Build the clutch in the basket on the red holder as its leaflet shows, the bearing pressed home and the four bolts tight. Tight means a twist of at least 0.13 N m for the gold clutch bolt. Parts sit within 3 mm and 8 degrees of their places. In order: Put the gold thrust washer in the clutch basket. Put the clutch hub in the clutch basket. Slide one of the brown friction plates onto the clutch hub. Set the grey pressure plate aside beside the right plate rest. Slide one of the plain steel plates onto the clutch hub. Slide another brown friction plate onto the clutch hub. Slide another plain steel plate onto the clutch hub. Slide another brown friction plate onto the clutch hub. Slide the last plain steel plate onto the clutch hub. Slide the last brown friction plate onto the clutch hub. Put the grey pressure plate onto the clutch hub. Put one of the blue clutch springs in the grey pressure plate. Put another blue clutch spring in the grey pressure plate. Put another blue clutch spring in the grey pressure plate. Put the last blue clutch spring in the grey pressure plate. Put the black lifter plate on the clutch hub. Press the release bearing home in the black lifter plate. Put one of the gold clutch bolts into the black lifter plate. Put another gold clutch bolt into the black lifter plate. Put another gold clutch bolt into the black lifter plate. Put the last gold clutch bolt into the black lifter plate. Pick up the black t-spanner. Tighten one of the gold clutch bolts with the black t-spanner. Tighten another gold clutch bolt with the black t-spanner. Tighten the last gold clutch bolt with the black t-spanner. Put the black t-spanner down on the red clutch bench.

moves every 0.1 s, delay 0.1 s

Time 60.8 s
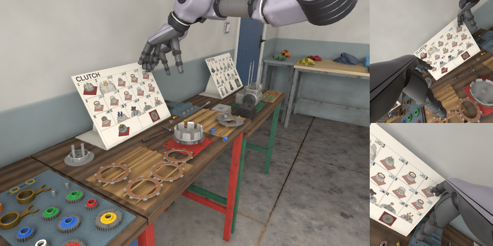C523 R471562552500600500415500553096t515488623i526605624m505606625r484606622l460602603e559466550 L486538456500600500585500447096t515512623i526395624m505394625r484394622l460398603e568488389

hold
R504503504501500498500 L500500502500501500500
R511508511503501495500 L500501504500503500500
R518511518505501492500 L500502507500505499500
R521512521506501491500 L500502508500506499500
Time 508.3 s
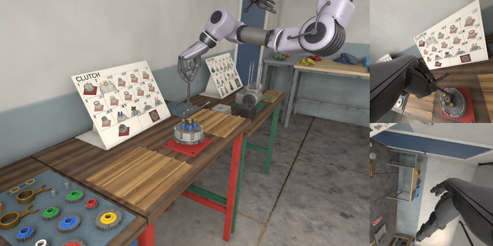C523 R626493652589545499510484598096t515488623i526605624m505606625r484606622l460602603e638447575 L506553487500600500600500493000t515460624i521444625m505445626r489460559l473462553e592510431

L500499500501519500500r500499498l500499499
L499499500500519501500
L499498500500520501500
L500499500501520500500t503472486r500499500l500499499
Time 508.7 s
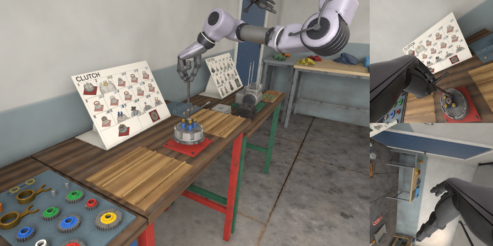C523 R626493652589545499510484598096t515488623i526605624m505606625r484606622l460602603e638447575 L506553487500600499594500465000t515460624i521444626m505446626r488458556l473461552e589508423

L500499500501519500500
L500498500500519500500
L500498500500519500500t502473487i499518492
L499498500501519500500
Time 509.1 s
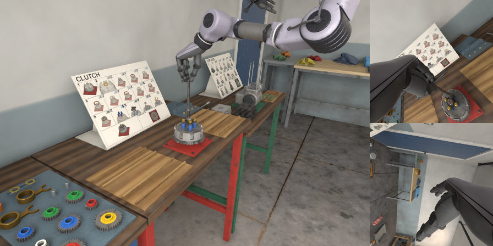C523 R626493652589545499510484598096t515488623i526605624m505606625r484606622l460602603e638447575 L506553487500600499579500439000t516460624i521443626m505446626r488457556l472460551e585505416

L499498500501520500500
L499498500500520500500
L499498500500520500500
L499498500501520500500
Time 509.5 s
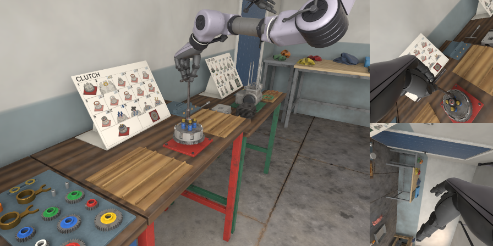C523 R626493652589545499510484598096t515488623i526605624m505606625r484606622l460602603e638447575 L506553486500600500559500419000t517460624i521442626m505447625r488457556l472460551e579500411

L499498500501519500500t499473487i498520491m500513492
L500498500500519500500
L500498500500520500500
L499498500501518500500
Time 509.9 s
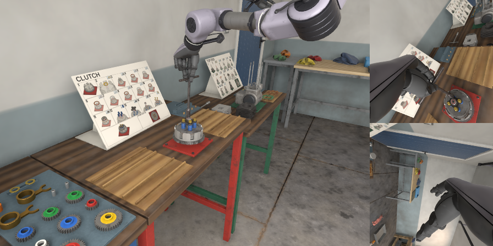C523 R626493652589545499509484598096t515488623i526605624m505606625r484606622l460602603e638447575 L506553486500600500533500406000t518460624i521441626m505449625r488457556l472460551e573496409

L499498500501513500500t497473487i498522490
L500498501500509500500
L500498501500508500500
L499498500500507500500i498521491m500511493
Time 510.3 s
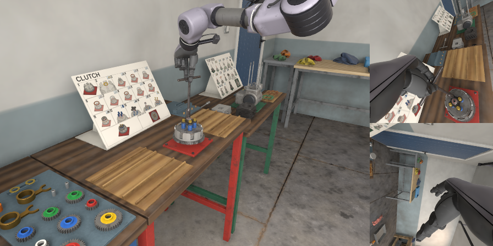C523 R626493652589545499509484598096t515488623i526605624m505606625r484606622l460602603e638447575 L506553486500600500514500401000t517460624i522441626m505449625r488457556l472460551e569495410

L499498500500507500500
L500498501500507500500
L500498501501507500500
L499498500501508500500t496473487
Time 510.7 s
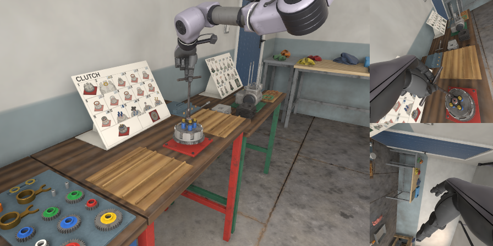C523 R626493652589545499509484598096t515488623i526605624m505606625r484606622l460602603e638447575 L506554486500600499505499400000t517460624i522440626m505449625r488457556l472460551e567494412

L499498500500508500500
L500498501500508500500
L500500500500497500500t495474487m500510494
hold
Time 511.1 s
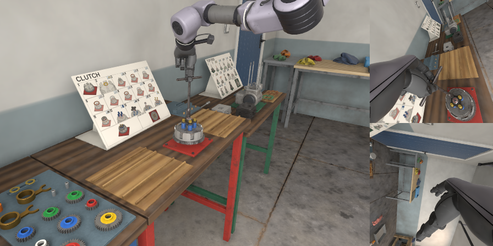C523 R626493652589545499509484598096t515488623i526605624m505606625r484606622l460602603e638447575 L506554486500600500495500400000t517460624i522440626m505450624r488457556l472460551e565494413

Li498524489
hold
hold
L500498501501495500500t499486495i499511496m500504498
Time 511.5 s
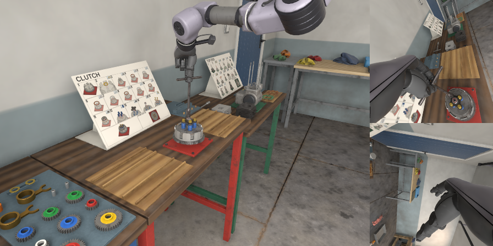C523 R626493652589545499509484598096t515488623i526605624m505606625r484606622l460602603e638447575 L506554486500600499501499400000t514461624i521442626m505450624r488457556l472460551e566494412

L500498501501488500500t500499500i500499500m500499500
L500498501500482500500t501500500
L500498500500476500500t500500499i500499500
L500499500500474500500t500500499i500499500m500500499
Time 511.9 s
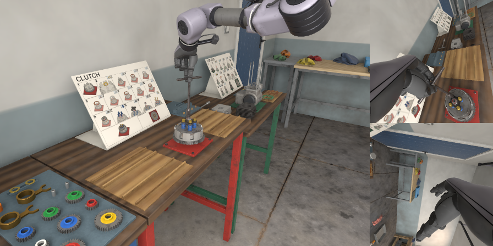C523 R626493652589545499510484598096t515488623i526605624m505606625r484606622l460602603e638447575 L506554486500600500517500402004t514462624i522440626m505448625r488457556l472460551e569495410

L501500500500475501500t500500499
L500500501500479501500t500504500i500495500m500495500
L501501500500484500500t501509500i501493500m500488500r500502504l500501504
L500500500500492500500t501509501i500496500m500487500r500501505
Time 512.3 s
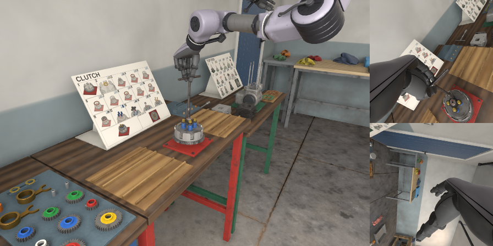C523 R626493652589545499510484598096t515488623i526605624m505606625r484606622l460602603e638447575 L506553487500600500551500414008t514464624i522438626m505446625r488457556l472460551e577499410

Lt501505500i500500499m500492500r500501505l500501505
Lt501500500m500499500r500501505l500501504
Lr500501505l500501504
hold
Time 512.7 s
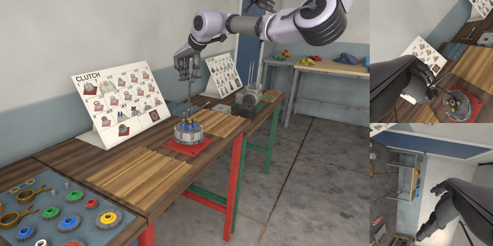C523 R626493652589545499510484598096t515488623i526605624m505606625r484606622l460602603e638447575 L506553487500600500557500418022t515472624i522435625m505434625r489459562l473461557e578500411

hold
hold
L502501502500496500500t500499500i500501500m500501500
L504501503499492500500t500496500i500503500m500504500
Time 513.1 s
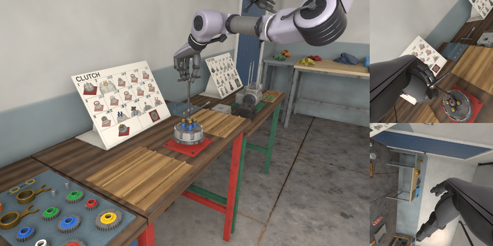C523 R626493652589545499510484598096t515488623i526605624m505606625r484606622l460602603e638447575 L506553487500600500557500418021t515471624i522436625m505436625r489460566l473462559e578500411

L504500503499494500500
Lt500497500i500504500m500504500
L499500500t500497500i500504500m500504500
Lt500497500i500504500
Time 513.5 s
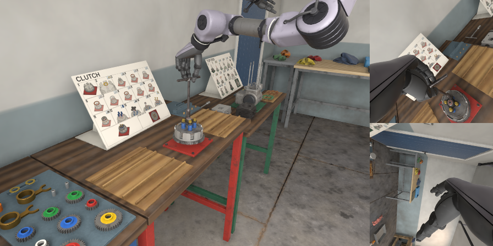C523 R626493652589545499509484598096t515488623i526605624m505606625r484606622l460602603e638447575 L507553487500600499563499422013t515467624i522439625m505440625r489460566l473462559e581502413

L500500500t500497500i500504500m500504500
Lt500497500i500504500m500504500
Lt500497500i500504500m500504500
Lt500501500i500504500m500499500
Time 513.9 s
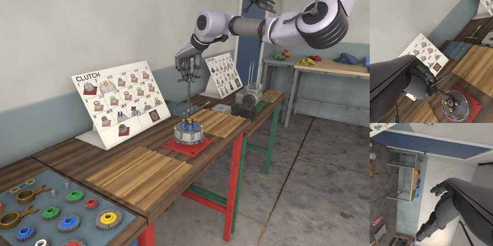C523 R626493652589545499510484598096t515488623i526605624m505606625r484606622l460602603e638447575 L507554487500600499563499422006t515464624i521444625m505444625r489460566l473462559e581502413

L500499500500499500500t500499500i500502500m500501500
L500498500500497500500t501488496i500504498m500506497r500500499l500500499
L500496500500497500500t502475491i499509496m500511495r500500497l500500497
L500495501500497501500t504469485i499514493m500514492
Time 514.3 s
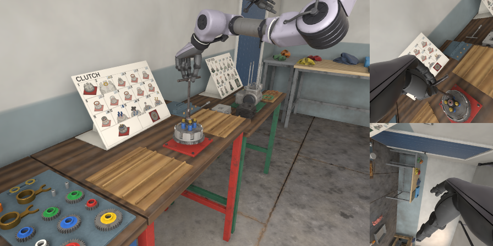C523 R626493652589545499510484598096t515488623i526605624m505606625r484606622l460602603e638447575 L507553487500600499564499424005t515465624i521446625m505445625r489460566l473462559e581502413

L499494500t504471486r500500497
L500495500500499500500i499515493m500515492r500500497l500500498
L499494500l500500498
L500495500t503474488i499514494r500500497l500500498
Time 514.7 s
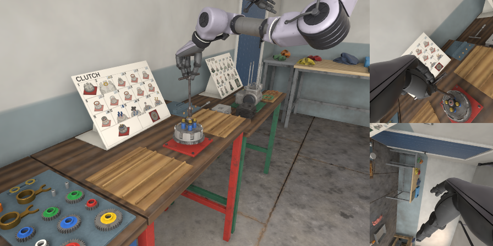C523 R626493652589545499510484598096t515488623i526605624m505606625r484606622l460602603e638447575 L507551487500600499567500425000t516460623i521447624m505446624r489460562l473462556e581502413

L500496500t501482493i499509496m500512494l500499498
Lt501484494i499508497m500511495r500499497l500499498
L500499500l500499498
Lt501481492m500512494r500499498l500499498
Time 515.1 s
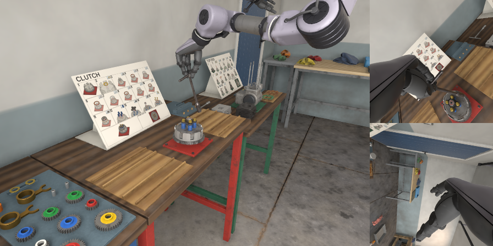C523 R626493652589545499510484598096t515488623i526605624m505606625r484606622l460602603e638447575 L507550487500600499567500426000t516460623i521448624m505445625r488459558l473461553e581502412

L500499500t501478490i499510495m500513493r500499499
L502499498500496501500t502474488i499513494m500515492r500499499l500499499
L505499494499490504500r500499499
L510499491497482507500i499512495
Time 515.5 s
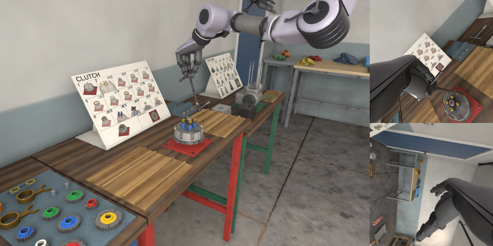C523 R626493652589545499510484598096t515488623i526605624m505606625r484606622l460602603e638447575 L507550487499600499568500427000t516459623i521448624m505446625r488458556l472460551e582502412

L513498490496474510500
L511499487497468509500
L505500480501466505500
L500501473505464502500
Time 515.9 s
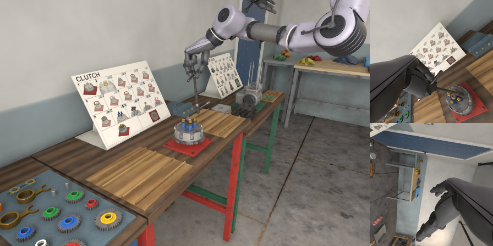C523 R626493653589545499510484598096t515488623i526605624m505606625r484606622l460602603e638447575 L512549482489599493589507455000t516459623i521448624m505446625r488457556l472460551e596508417

L500503470508465501500
L503505471509466501500
L505505472510466502500
L506505478508472502500
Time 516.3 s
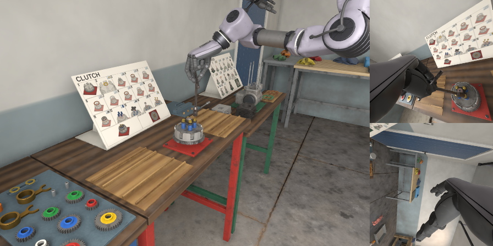C523 R626493652589545499510484598096t515488623i526605624m505606625r484606622l460602603e638447575 L512551470490599499599510506000t516459623i521448624m505446625r488457556l472460551e600508415

L506504484506478502500t501475488m500516491
L504503490503486502500
L502501496501494501500
hold
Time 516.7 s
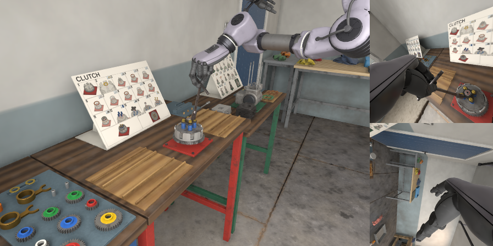C523 R626493652589545499510484598096t515488623i526605624m505606625r484606622l460602603e638447575 L514552463486599505591511539000t516459623i521448624m505446625r488457556l472460551e603508413

hold
L500499501500500500500
hold
L499500500500499501500
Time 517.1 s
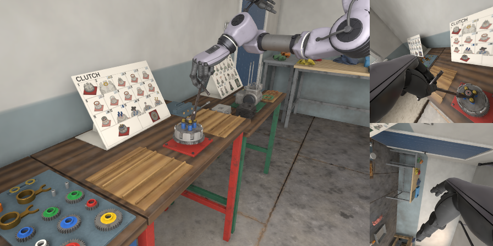C523 R626493652589545499510484598096t515488623i526605624m505606625r484606622l460602603e638447575 L515552463486599504591511540000t516459623i521448624m505446625r488457556l472460551e603508414

L499502500500497503500
L500503501500497503500
hold
L500501500
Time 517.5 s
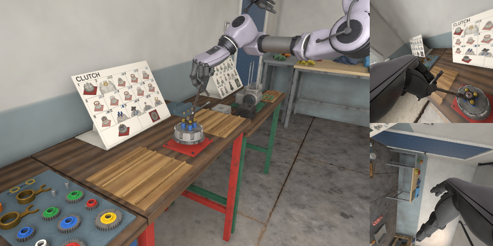C523 R626493653589545499509484598096t515488623i526605624m505606625r484606622l460602603e638447575 L514553463483598504589514543000t516459623i521448624m505446625r488457556l472460551e604509416

hold
L500501501
L499500502
L498500502t500476488
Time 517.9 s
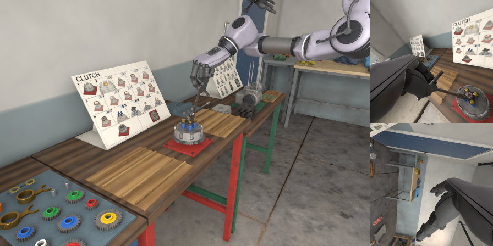C523 R626493652589545499509484598096t515488623i526605624m505606625r484606622l460602603e638447575 L514554464483598504589514543000t516459623i521448624m505446625r488457556l472460551e605509416

L498500502
L498499503499500499500
L498498506498500499500
L496498509496500498500
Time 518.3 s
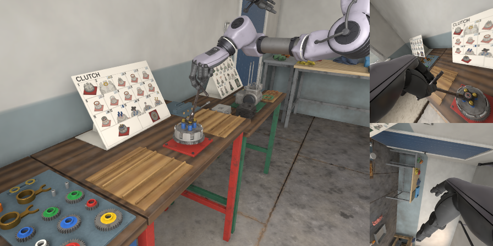C523 R626493652589545499509484598096t515488623i526605624m505606625r484606622l460602603e638447575 L514554465483599503589514543000t515459623i521448624m505446625r488457556l472460551e604509418

L494498511493500496500
L492497513491500495500
L491497515490500495500
L492498516489500494500
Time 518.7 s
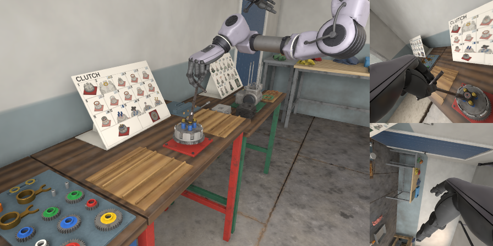C523 R626493652589545499509484598096t515488623i526605624m505606625r484606622l460602603e638447575 L511553469488599494590514542000t515459623i521448624m505446625r488457556l472460551e601511427

L492499516489500494500
L492499515490500494500
L493499513491500495500
L494500511493500496500
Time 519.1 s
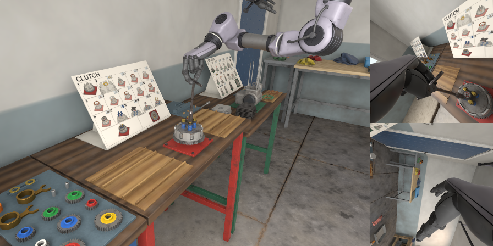C523 R626493653589545499509483598096t515488623i526605624m505606625r484606622l460602603e638447575 L508553474497597478591512540000t515459623i521448624m505446625r488457556l472460551e595512442

L497500506495500498500
L498500503
hold
hold
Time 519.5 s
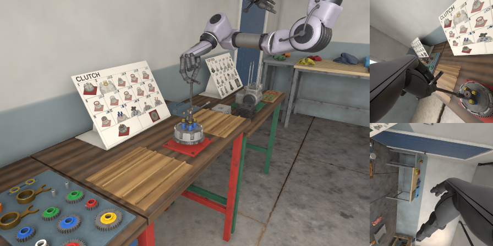C523 R626493652589545499509484598096t515488623i526605624m505606625r484606622l460602603e638447575 L507553477500595470591512539000t515459623i521448624m505446625r488457556l472460551e592511449

hold
L500501500
L500502500t501482492i499509496m500513493
L500502500t500494498i500503499m500505498
Lt500501500i500499500m500499500
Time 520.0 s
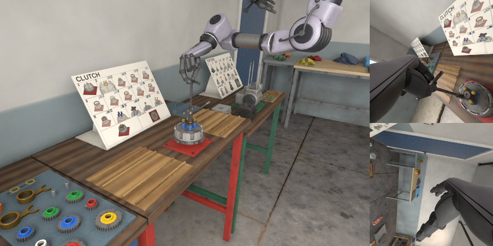C523 R626493652589545499509484598096t515488623i526605624m505606625r484606622l460602603e638447575 L507553477500596470591512539000t515460623i521448624m505446625r488457556l472460551e592511449

hold
Li500499500m500499500
Lt500500499i500499500
Lt500502500i500497500m500497500
Lt499507500i501492500m500493499r500501503l500501502
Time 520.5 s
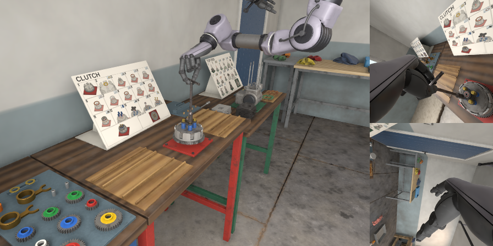C523 R626493652589545499510484598096t515488623i526605624m505606625r484606622l460602603e638447575 L507554477500596471591512539003t515462623i521446625m505443625r488457556l472460551e592511449

Lt499510501i501491501m500492500r500501505l500501504
Lt500506501m500495500r500501505l500501504
Lr500501506l500501505
Lr500501505l500501504
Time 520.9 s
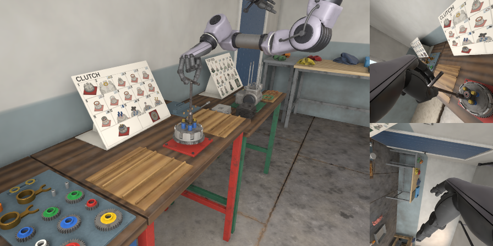C523 R626493652589545499510484598096t515488623i526605624m505606625r484606622l460602603e638447575 L507554477500596471591512539019t515470624i522437625m505436625r488458560l473461554e592511449

Li500499500r500501504l500501504
hold
hold
hold
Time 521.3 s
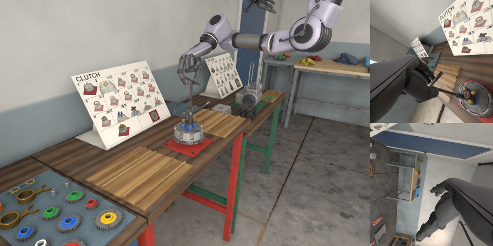C523 R626493652589545499510484598096t515488623i526605624m505606625r484606622l460602603e638447575 L507554477500596471591512539020t515470624i522436626m505436625r489460565l473462559e592511449

L500489500
L502480499501500499500t500499500i500502500m500501500
L510484495508503499500t500495500i499506500m500505500
L520493491516506499500
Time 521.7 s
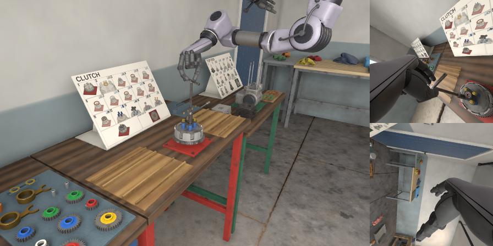C523 R626493653589545499510484598096t515488623i526605624m505606625r484606622l460602603e638447575 L507549477500596471592511539020t515470624i522436626m505436625r489460566l473462559e592511448

L526501489518507499500t500496500i499506500m500505500
L523505491517506499500t500496500i499506500m500505500
L514510495511504499500t500496500i499506500m500505500
L506513497506502499500t500496500i499506499m500505500
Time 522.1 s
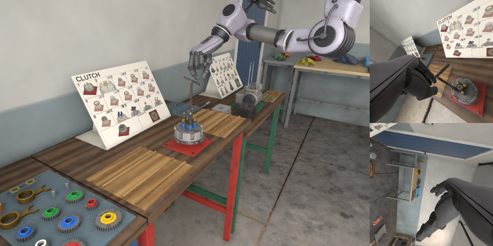C523 R626493652589545499510484598096t515488623i526605624m505606625r484606622l460602603e638447575 L516549475500600495595502532007t515465624i521444626m505442625r489460566l473462560e600512430

L501509500t500496500m500505500
Lt500496500m500504500
Lt500495500i500501500m500503500
Lt501492497i500505498m500503498l500500499
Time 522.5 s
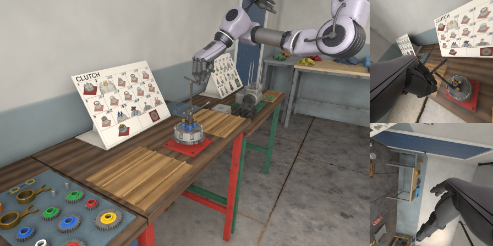C523 R626493652589545499510484598096t515488623i526605624m505606625r484606622l460602603e638447575 L518552474501600500595499530000t515461625i521449625m505448625r489460566l473462560e602511426

L500500499t502482492i499510496m500508495r500500497l500500497
L497500494500499501500t501489496i499507498m500505498
L494500487t501497499i500503499m500501500r500500497l500500498
L487500483r500500497l500500498
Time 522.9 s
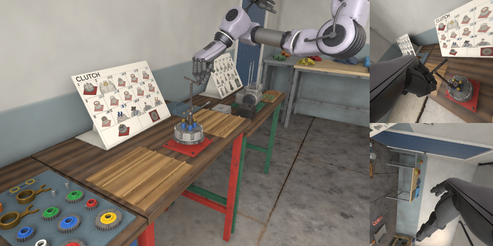C523 R626493653589545499510484598096t515488623i526605624m505606625r484606622l460602603e638447575 L517552473500600500595500531000t515457623i521449626m505451624r489460563l473462557e601511425

L479500483l500500498
L470500491r500499498l500499498
L465500502t500496499i500502499
L468499516
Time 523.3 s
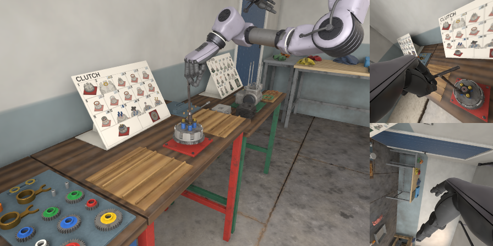C523 R626493652589545499510484598096t515488623i526605624m505606625r484606622l460602603e638447575 L509552467500600500595500531000t515459624i521449625m505451624r489459560l473462555e593508419

L476499527
L492500535
L507500535
L521501529t501493498i500505499m500503499r500500501l500500501
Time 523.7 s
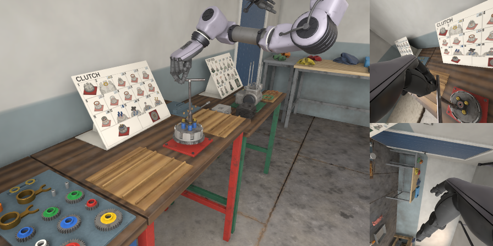C523 R626493653589545499509483598096t515488623i526605624m505606625r484606622l460602603e638447575 L499552477500600500595500531000t515459624i521448625m505451624r488459560l473461554e586509432

L530501519t503482493i499511496m500508496
L536501503t504472486i499516493m500512493r500500499l500500499
L535501488i499516493m500512493r500499497l500499498
L524500474t504473486m500511493
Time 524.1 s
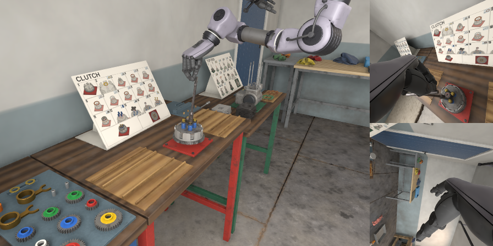C523 R626493653589545499509483598096t515488623i526605624m505606625r484606622l460602603e638447575 L511552485500600500595500531000t515456624i521449626m505452624r488459560l473461555e597512439

L512500466i499518492r500499498l500499498
L496500465t504477488i499515493m500509494r500499498l500499498
L483500468t502485493i499510496m500505497r500499498l500499498
L470500480t501494497i500505498m500501500r500499498l500499498
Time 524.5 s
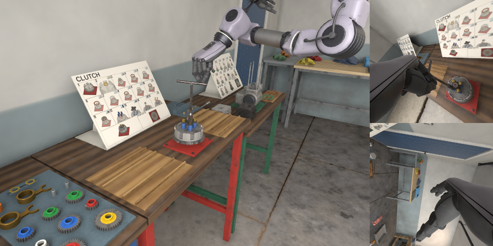C523 R626493652589545499510484598096t515488623i526605624m505606625r484606622l460602603e638447575 L516552472500600500595500531000t515455623i521449626m505453623r488457557l472460552e601511424

L465500494t500501499i500501499m500498501r500499498l500499498
L466500510m500498501r500501501l500501501
L472500522i500501500r500502503l500502503
L486500533i500501500r500502504
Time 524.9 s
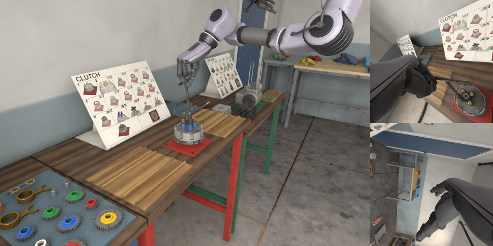C523 R626493652589545499509484598096t515488623i526605624m505606625r484606622l460602603e638447575 L503553469500600500595500531000t515458623i521448625m505451624r488457555l472459550e588508422

L499499537r500501503l500501503
L515500532
L527500524t501489496i499506497m500504498r500500502
L535501509t503479491i499512495m500509495r500500501
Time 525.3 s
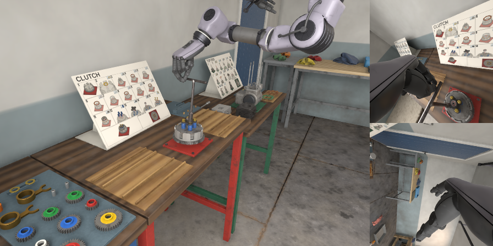C523 R626493653589545499509484598096t515488623i526605624m505606625r484606622l460602603e638447575 L501552483500600500595500531000t515458623i521448626m505451625r488459559l473461554e589510438

L537501494t504473487i499516493m500512493r500499498l500500498
L529501479t504474487l500499498
L518501469i499518492r500499497l500499498
L502500464i499517492m500511493l500499498
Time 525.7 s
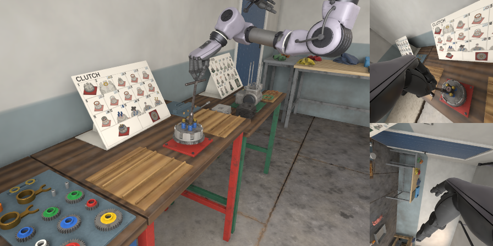C523 R626493653589545499510484598096t515488623i526605624m505606625r484606622l460602603e638447575 L516553481500600500595500531000t515454622i521448626m505452624r488458558l472461553e601512435

L488500465t503483492i499512495m500507496r500499498l500499498
L474500475t501491496i499508497m500503498r500499498l500499498
L467500488t500500499i500503499m500499501r500499498l500499498
L465499504t500502500i500502499m500498501r500500499l500500499
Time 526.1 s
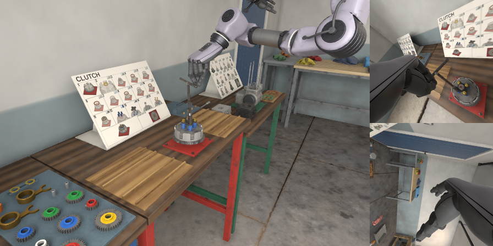C523 R626493652589545499510484598096t515488623i526605624m505606625r484606622l460602603e638447575 L512553468500600500595500531000t515455622i521448626m505452624r488457556l472459550e596509419

L469499517i500501500r500501502l500501502
L479500530i500501500r500502504l500502504
L493500536
L510500535r500501503l500501503
